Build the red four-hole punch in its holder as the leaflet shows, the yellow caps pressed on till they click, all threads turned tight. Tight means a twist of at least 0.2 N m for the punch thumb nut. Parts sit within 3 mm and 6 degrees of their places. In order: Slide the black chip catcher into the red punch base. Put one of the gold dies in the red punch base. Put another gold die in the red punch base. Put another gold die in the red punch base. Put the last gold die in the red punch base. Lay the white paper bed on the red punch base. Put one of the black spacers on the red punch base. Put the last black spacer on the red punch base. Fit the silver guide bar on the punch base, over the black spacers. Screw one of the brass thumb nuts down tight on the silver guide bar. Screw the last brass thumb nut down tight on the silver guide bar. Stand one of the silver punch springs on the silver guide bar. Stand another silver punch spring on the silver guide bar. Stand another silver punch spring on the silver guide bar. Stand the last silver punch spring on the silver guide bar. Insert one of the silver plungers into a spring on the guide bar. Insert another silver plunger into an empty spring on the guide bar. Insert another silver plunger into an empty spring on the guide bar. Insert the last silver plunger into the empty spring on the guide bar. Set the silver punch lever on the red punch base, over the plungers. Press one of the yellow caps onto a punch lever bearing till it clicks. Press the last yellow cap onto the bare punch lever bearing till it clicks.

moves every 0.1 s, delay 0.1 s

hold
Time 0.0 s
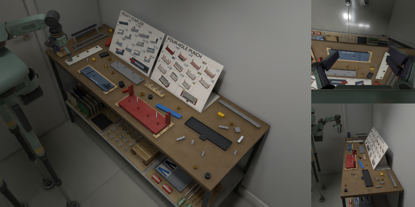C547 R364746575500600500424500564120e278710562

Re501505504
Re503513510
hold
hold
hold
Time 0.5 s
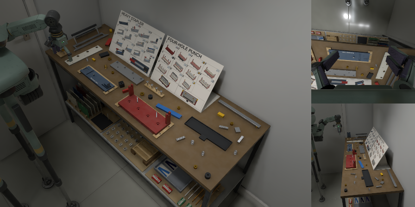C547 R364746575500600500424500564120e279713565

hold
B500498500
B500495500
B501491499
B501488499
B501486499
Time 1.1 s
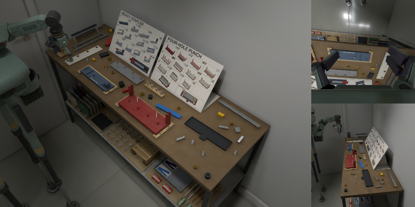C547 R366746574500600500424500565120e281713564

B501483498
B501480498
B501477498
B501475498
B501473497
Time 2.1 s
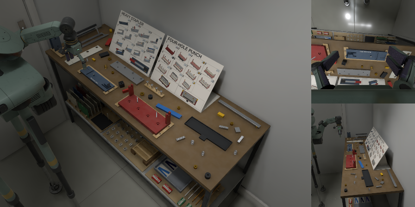C547 R389746557500600500425500566120e304713548

B502461496
B502459496
B502457496
B502458496
B502456496
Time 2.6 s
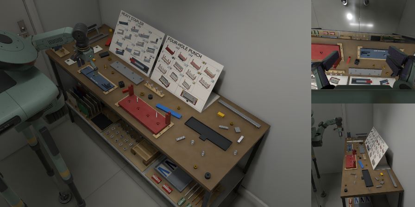C547 R408746542500600500426500567120e323713534

B502456496
B502456496
B503455496
B503454496
B502455496
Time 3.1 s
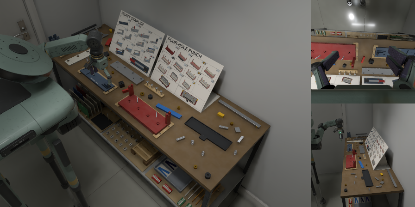C547 R429746526500600500427500568120e343713519

B502456496
B502456496
B502456496
B502458496
B502460496
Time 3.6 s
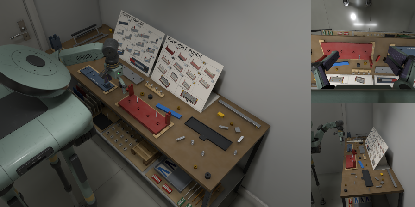C547 R449746509500600500428500569120e364713504

B502461496
B502463497
B502465497
B502466497
B502467497
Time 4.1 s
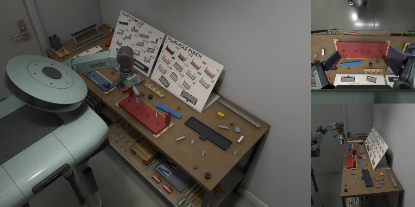C547 R467746494500600500429500570120e381713490

B502470497
B501472497
B501475498
B501478498
B501480498
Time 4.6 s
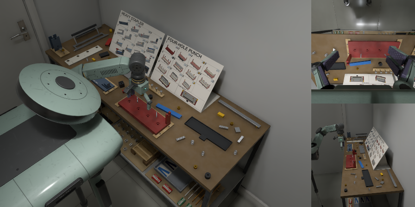C547 R480746482500600500429500571120e394713479

B501483498
B501486499
B501489499
B500492499
B500495500
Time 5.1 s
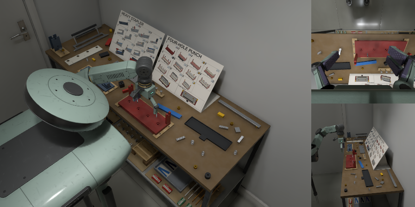C547 R487746476500600500430500571120e401713474

hold
hold
hold
hold
hold
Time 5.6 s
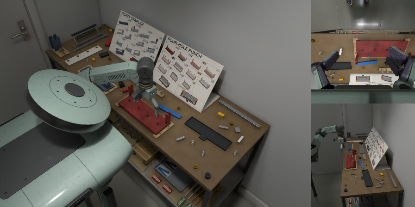C547 R488746475500600500430500571120e402713473

R507503499500495500460
R516506498500490500460
R523509497500486500460
R528511497500483500460
R530512497500481500460e525495513
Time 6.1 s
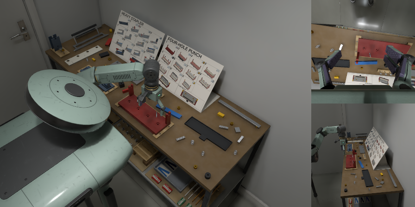C547 R496749474500600500419500559107e407709474

R530512497500481499460e527501515
R530512497500482499460e526500513
R530512496501481499460e529503514
R530511496501481500464e530507515
R530512497500481499500e531511515
